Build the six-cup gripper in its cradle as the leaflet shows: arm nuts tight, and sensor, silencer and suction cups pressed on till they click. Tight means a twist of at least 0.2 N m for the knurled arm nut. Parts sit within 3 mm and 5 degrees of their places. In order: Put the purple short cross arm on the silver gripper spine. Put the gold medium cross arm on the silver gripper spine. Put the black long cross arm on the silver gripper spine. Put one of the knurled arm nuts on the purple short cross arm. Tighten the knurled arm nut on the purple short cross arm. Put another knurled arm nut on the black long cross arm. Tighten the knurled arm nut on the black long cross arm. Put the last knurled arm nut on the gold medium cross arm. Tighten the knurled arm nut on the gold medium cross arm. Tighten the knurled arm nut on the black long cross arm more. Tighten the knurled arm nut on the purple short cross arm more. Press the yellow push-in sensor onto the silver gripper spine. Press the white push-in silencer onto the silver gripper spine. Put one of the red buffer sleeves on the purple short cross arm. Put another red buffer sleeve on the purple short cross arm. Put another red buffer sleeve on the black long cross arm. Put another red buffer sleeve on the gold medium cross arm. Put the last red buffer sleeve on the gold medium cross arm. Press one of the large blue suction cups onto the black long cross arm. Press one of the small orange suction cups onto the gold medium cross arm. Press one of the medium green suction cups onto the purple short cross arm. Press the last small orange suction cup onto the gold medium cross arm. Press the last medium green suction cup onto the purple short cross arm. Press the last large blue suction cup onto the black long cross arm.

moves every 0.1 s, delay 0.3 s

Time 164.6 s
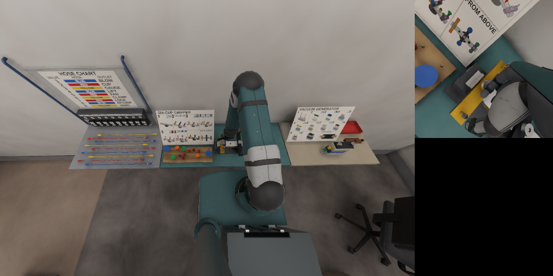C561 R526728358504591458490542590028t515516624i515574625m507543574e531581346 E500562

R491501513500498500500i500509500
R493500515i499508500
R498500514i499505500
R505500510500502500500i499497500
R510500506500503500500i499494500
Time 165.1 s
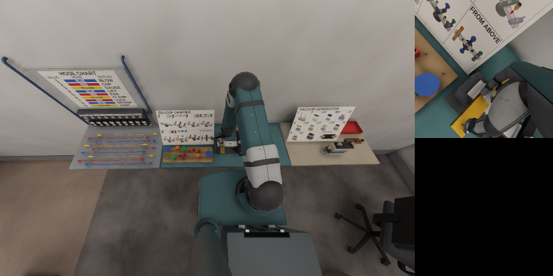C561 R521729363506591458487542590032t515516624i516583626m507543574e528582345 E500562

R511500502500503500500
R511500499500503500500i500497500
R511500498500503500500
R511500496500503500500i500496499
R512500493
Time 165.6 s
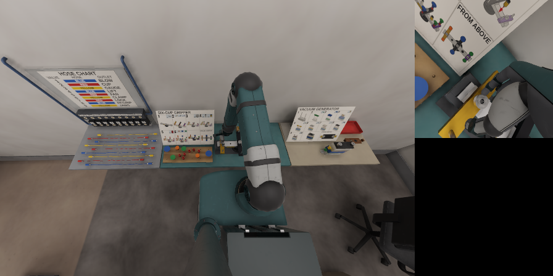C561 R525729366504591458491542590031t515515624i515581626m507543574e531582346 E500562

R511501489499502500500i500494499
R510501485499503500500i500493500
R505500484i501493500
R496500486500498500500i501494500
R489500491500496500500i501500500
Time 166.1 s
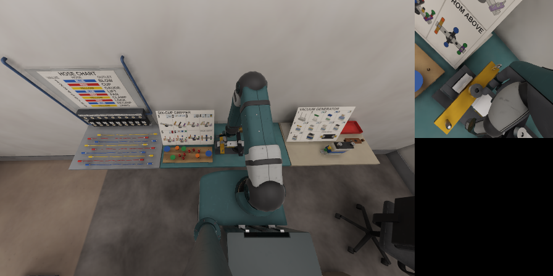C561 R530729362502591458495542591031t515515624i514580625m507543574e535582346 E500562

R487500496500496500500i500503500
R488500500500496500500
R488500502500496500500
R488501505500497500500i500505501
R489501509500498500500i500506501
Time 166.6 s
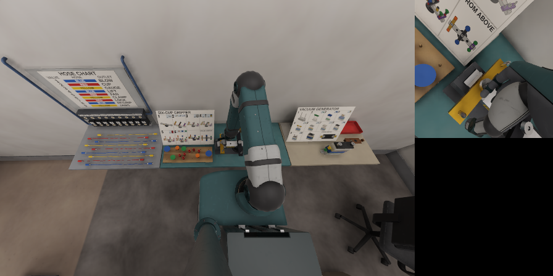C561 R526729358504591458490542590028t515516624i515574625m507543574e531581346 E500562

R491500512500498500500i499507501
R492500515i499509501
R498500514500500500500
R506500511500502500500i500499500
R510500506500503500500
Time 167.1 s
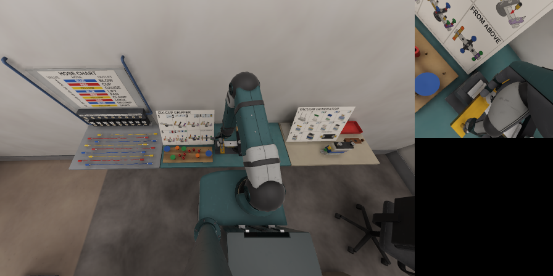C561 R521729363506591458486542590030t515516624i515580626m507543574e528582345 E500562

R511500501500503500500i500497499
R511500499500503500500
R511500498500503500500i500497499
R512500496500503500500i500496500
R512500493500503500500i500494500
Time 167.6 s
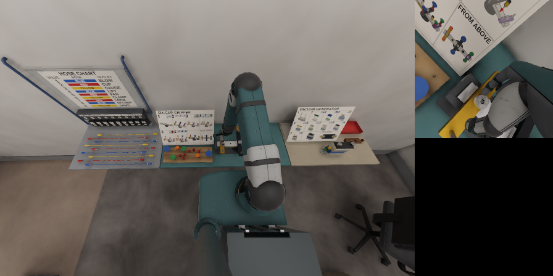C561 R525729366504591458491542590031t515516624i515581625m507543574e531582346 E500562

R511500489
R510500485499502500500i500492500
R505501484i501492500
R496501486500499500500i501493500
R489500491500497500500i500501500
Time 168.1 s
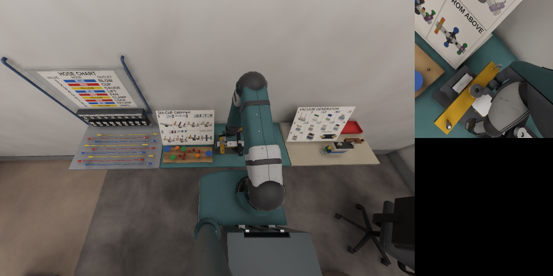C561 R530729362502591458495542591031t515516624i514580625m507543574e535582346 E500562

R487500496500496500500i500503500
R488500500500496500500
R488500502500496500500i500505500
R488500505500497500500i500506500
R489501509500498500500i500507500
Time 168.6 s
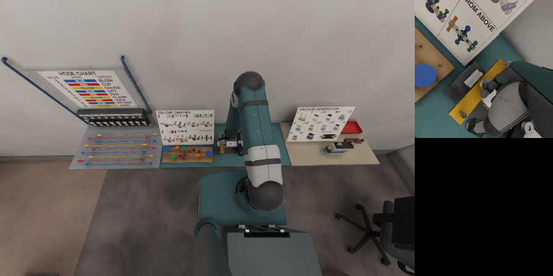C561 R526729358504591458491542590027t515516624i515573625m507543574e531581346 E500562

R491500512500498500500i500507501
R492500515500498500500i500509501
R498500514500500500500i500505500
R506500510500502500500i500499500
R510500508500503500500i500497500
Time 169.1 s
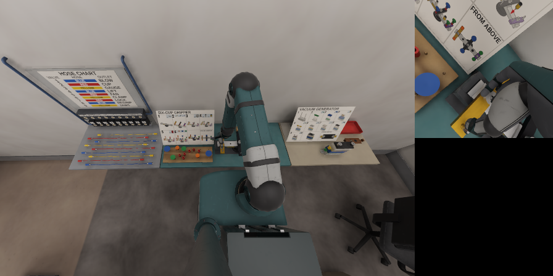C561 R521729363506591458486542590031t515516624i515580626m507543574e528582346 E500562

R510500508500503500500i500497500
R508500506503502500500
R504502503507501501500
R501504500512501501500
R501505499516500502500
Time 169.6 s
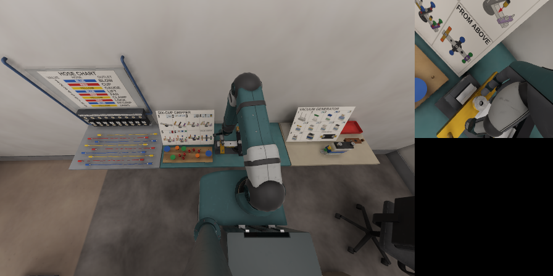C561 R525729368504591459490541591030t515516624i515578625m507543574e531583346 E500562

R501506499517500502500
R501506499517500502500
R501506499516500502500
R500505498514500502500
R500504499510500501500
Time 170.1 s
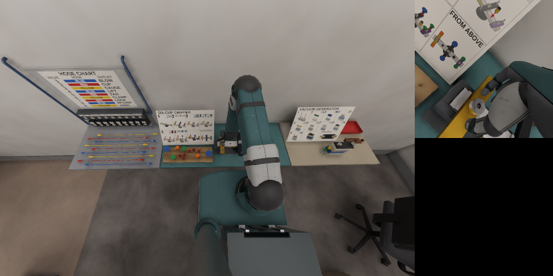C561 R525732369501599486490514598030t515516624i515578625m507543574e531588348 E500562

hold
hold
hold
hold
hold
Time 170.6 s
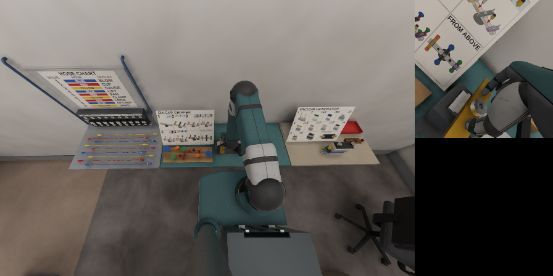C561 R525734369500600500490500599030t515516624i515578625m507543574e531593349 E500562

hold
R500499499
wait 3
Rt500505500i499495500
hold
Ri500495500
Rt500504500i500495500
Rt500504500i500495500
Rt500504500i500495500
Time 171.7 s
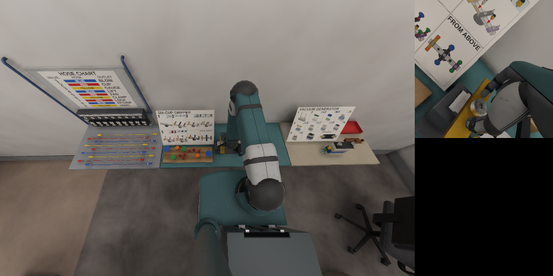C561 R525733369500600500490500599024t515519624i515574625m507543574e531593349 E500562

Rt500504500i500495500
Rt500504500i500495500
Rt500504500i500495500
Rt500504500i501494500
Rt500504500i500499500
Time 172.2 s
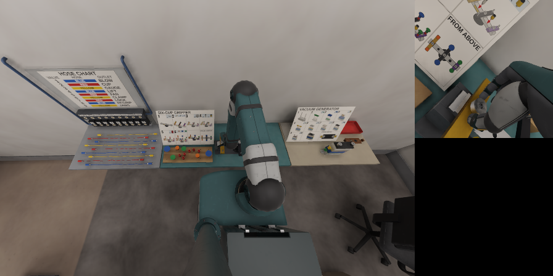C561 R525733369500600500490500599015t515525624i515567625m507543574e531593349 E500562

Rt500502499i500497499
Rt501505499i501494498m500500498
Rt500504499i501493498m500500497
Rt500505499i501493498m500500497
Rm500500497
Rm500500497
Ri501494499m500500497
hold
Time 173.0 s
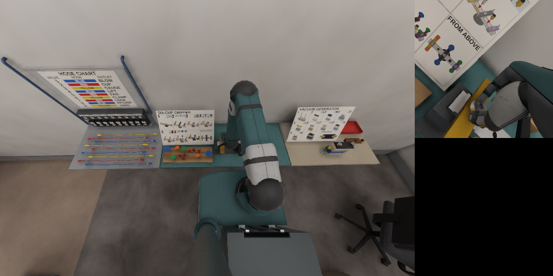C561 R525733369500600500490500599011t515528624i515564625m507543570e531593349 E500562

Rm500500498
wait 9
Rt500502499i500498499m500500501
Rt500496500i500504500m500500502
Rt498495500i502505500m500500503
Rt493497500i507502500m500500503
Rt487502500i512498500m500500503
Rt486507500i514494500
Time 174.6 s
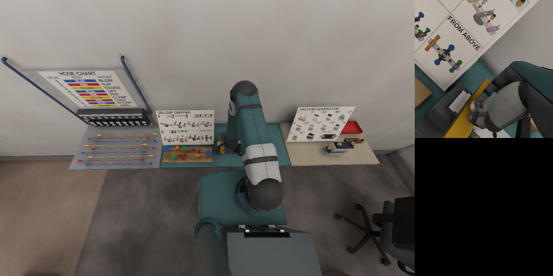C561 R525733369500600500490500599015t515525624i516567626m507543569e531593349 E500562

Rt490508500i510493500m500500502
Rt497508500i503492500
Rt503508500i497492499
Rt506508499i494492498m500500501
Rt506504500
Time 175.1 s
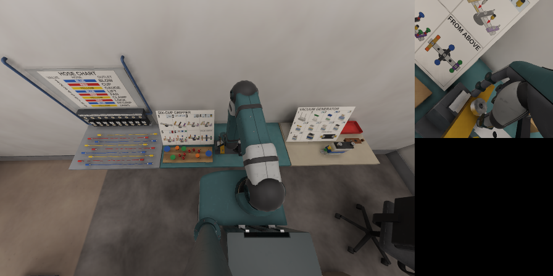C561 R525733369500600500490500599005t499531624i532561626m507543573e531593349 E500562

Rt506503500i496497499
Rt507502500i496498499m500501501
Rt509502500i495498499
Rt510502499i494498498
Rt511503498i493497498
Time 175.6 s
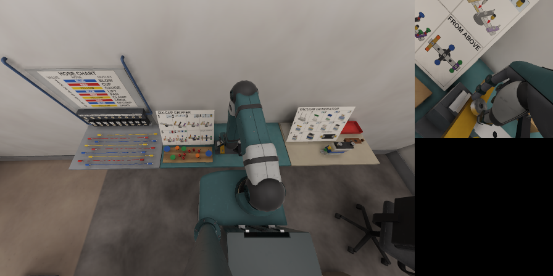C561 R525733369500600500490500599003t502533624i527558626m507544574e531593349 E500562

Rt511504498i493496498
Rt510505499i494495499
Rt508506499
Rt504499500i498501500
Rt503496500i500504500
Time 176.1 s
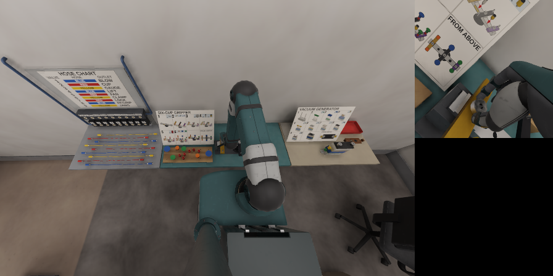C561 R525734369500600500490500599011t512528624i517564626m507544574e531593349 E500562

Rt501495500
Rt496497500i504503500
Rt488501500i510499500
Rt484506500i514495500
Rt486508500i513493500
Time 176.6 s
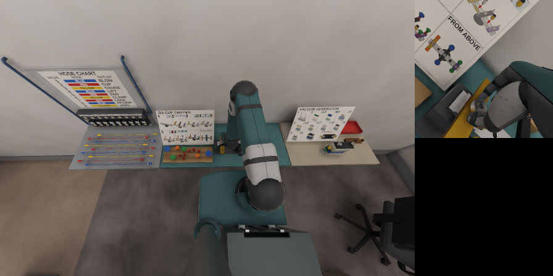C561 R525733369500600500490500599017t516524625i516568626m507544574e531593349 E500562

Rt493508500i506493499
Rt501508500i499492499
Rt506508499i495492498
Rt507505500
hold
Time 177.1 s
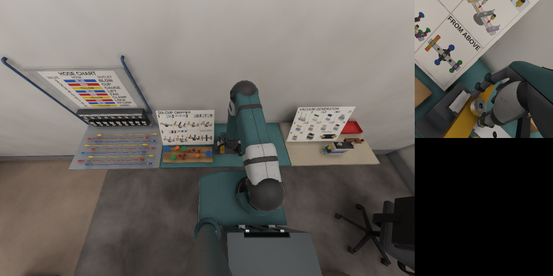C561 R525733369500600500490500599004t499532625i531559626m507544574e531593349 E500562

R500500500t507503500i496497499
Rt508503499i495498499
Rt510502499i494498499
Rt511503499i493497498
Rt511504499i493496498
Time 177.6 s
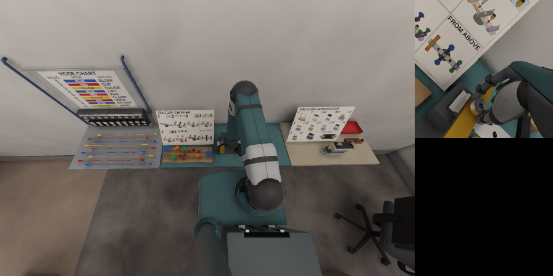C561 R525733369500600500490500599004t502532625i526559626m507544574e531593349 E500562

Rt511505498i494495498
Ri496494498
Rt506500500i497500500
Rt504497500i498503500
Rt503495500i499504500
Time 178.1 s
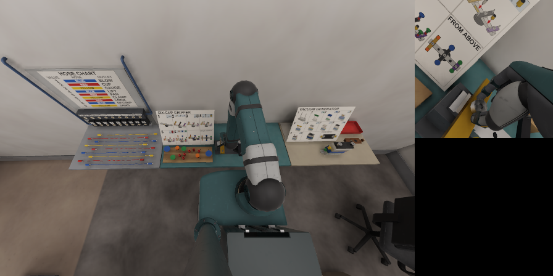C561 R525734369500600500490500599011t513528624i517564626m507544574e531593349 E500562

Rt498496500i501503500
Rt491499500i507501500
Rt485504500i513497500
Rt484508500i515493500
Rt490508500i509492500
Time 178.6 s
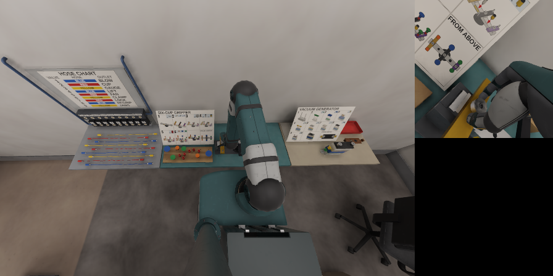C561 R525734369500600500490500599018t513523625i517568626m507544574e531593349 E500562

Rt498508500i502492499
Rt505508499i497492498
Rt506508499i495493498
Rt506504500i496496499
R500500500t506503500i496497499
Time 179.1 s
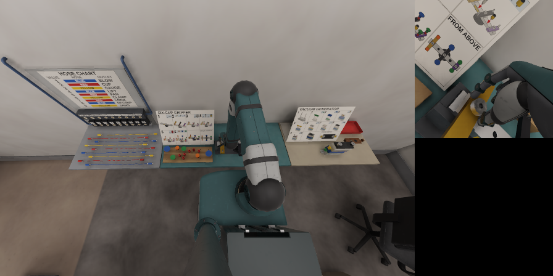C561 R525734369500600500490500599002t500533625i530558626m507544574e531593349 E500562

Rt508502500i496497499
Rt509502499i495498498
Rt510502499i493498498
Rt511503499i492497499
Rt512504499i493496499
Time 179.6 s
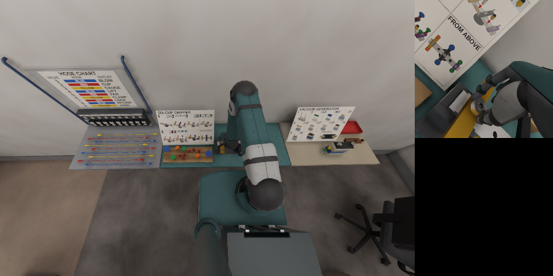C561 R525734369500600500490500599005t503532624i526560626m507544574e531593349 E500562

Rt511505499i495495499
hold
Rt506498500i498502500
Rt505495500i498505500
hold
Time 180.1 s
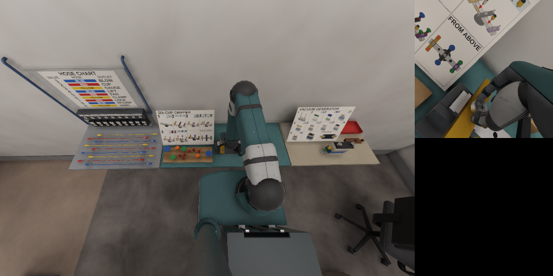C561 R525734369500600500489500599011t512528625i516563626m507544574e531593349 E500562

Rt496498500i505502500
Rt488502500i512498500
Rt483506500i515494500
Rt487508500i512492499
Rt495508500i505493499
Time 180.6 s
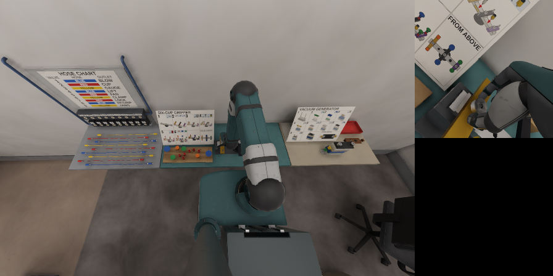C561 R525734369500600500490500599017t511524625i520567626m507544574e531593349 E500562

Rt502508499i498493498
Rt506508499i495492498
Rt507505500i496495499
Ri496497500
Rt507503500
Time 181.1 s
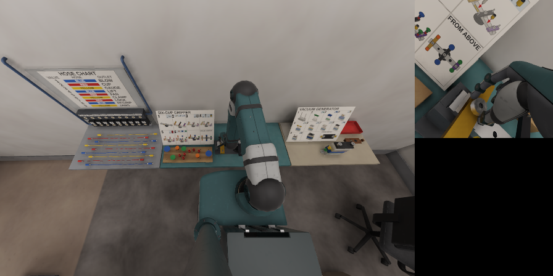C561 R525734369500600500490500599002t500534624i529557625m507544574e531593349 E500562

Rt509502499i495498499
Rt511502499i494498498
Rt512502499i493499498
Rt514503499i493498498
Rt513505499i493497499
Rt509505499
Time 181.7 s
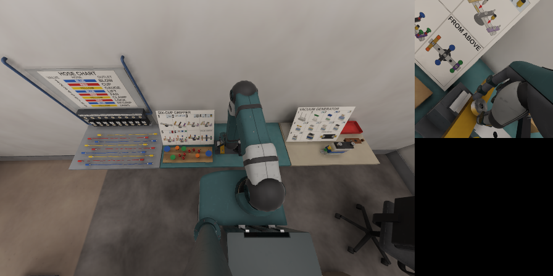C561 R525734369500600500489500599006t503531624i524560626m507544574e531593349 E500562

Rt504505499i497496499
Rt503501500i498500500
Rt503496500i498505500
Rt503495500i498506500
hold
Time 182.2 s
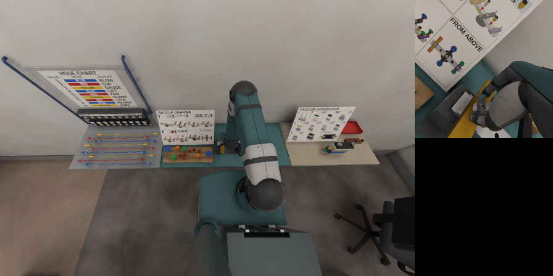C561 R525734369500600500489500599010t514528624i517562626m507544574e531593349 E500562

Rt499498500
hold
R500500500
R500500500t501500500
Rt499500500i500501500m499499500
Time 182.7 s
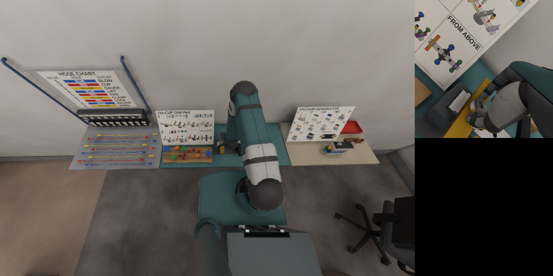C561 R525734369500600500490500599017t516524624i515568626m507544574e531593349 E500562

Ri500502500
R500499500t499497500i500505500
R500492500t500496500i500505500
R500484500
R500480500
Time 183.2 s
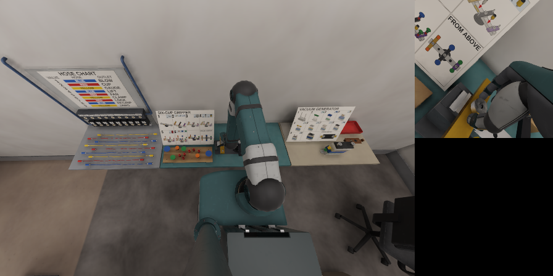C561 R525734369500600500490500599018t515523624i515569626m506544574e531593349 E500562

R501481500
R501488500
hold
hold
hold
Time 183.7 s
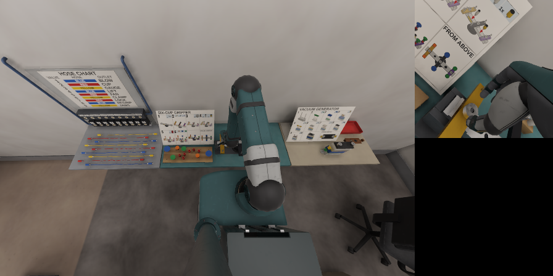C561 R525725369500600500490500599024t515520624i515574626m506543574e532584347 E500562

Rt500499500i500502500
Rt500493501i501509501m500501507
Rt500482501i504519501m499512532
Rt500475500i504525499m498540548
Rt500476497i506519498m500554539
Rt500485497i506513497m502549518
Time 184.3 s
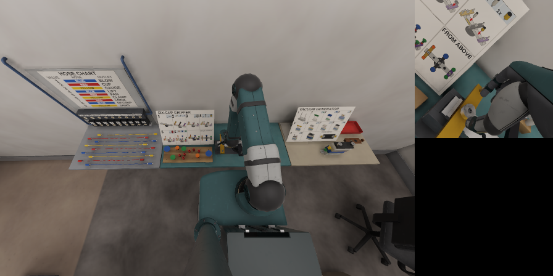C561 R525725369500600500490500599036t515512625i516583627m506544586e531584347 E500562

Rm502528503
Rm501513500
hold
Rt500499500
hold
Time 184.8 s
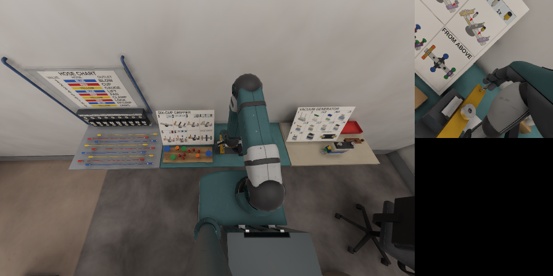C561 R525725369500600500490500599096t515489623i524605624m506605626e531584347 E500562

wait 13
R499494500501496497500t500515502i500484502m500489500
R499490499502491494500t500516502i500483502m500488500
R499493498504488492500t500514501i500486501m500489500
R499499498504485490500t500509500i500490500m500488500
R498505499504484489500t500509500i500490500m500488500
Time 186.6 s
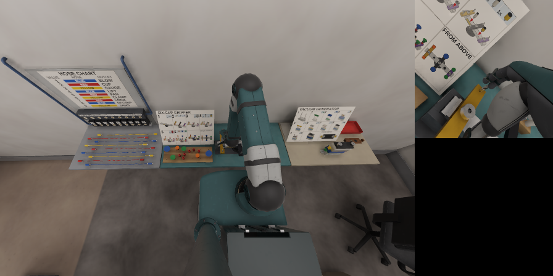C561 R525723369503600501485499599088t515495625i524596625m506601626e531582346 E500562

R498508499505485489500t500510500i500490500m500488500
R499509498505485489500t500509500i500489500m500488500
R499510497505485489500t500508500i500494500m500489500
R498509497505485489500t500508500i500495500m500494500
R498510498504487490500t500503500m500496500
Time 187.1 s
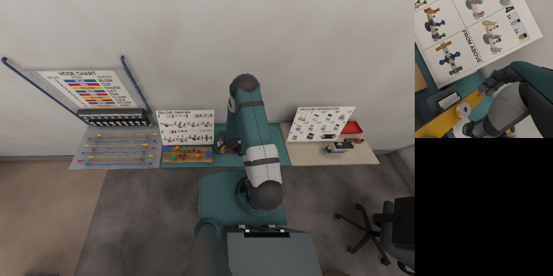C561 R525725368520597512459497591053t515512625i524579626m506582626e529586347 E500562

R499517498503491493500t500500499
R500522499502495496500t500501500
R500515499t500502500
R500505500t500502500
hold
